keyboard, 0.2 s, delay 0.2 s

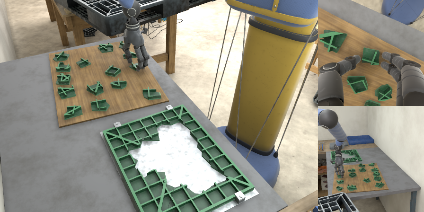R -115 717 1154, 0 100 0, 68 0 -73, 58, tips 0 -41 177, 15 40 179, -15 40 178. Base. Camera 754, 0 65 76, 100 0 0

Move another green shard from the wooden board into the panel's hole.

> x8 thumb 0 4 0 index 0 -6 0 middle 0 -6 0
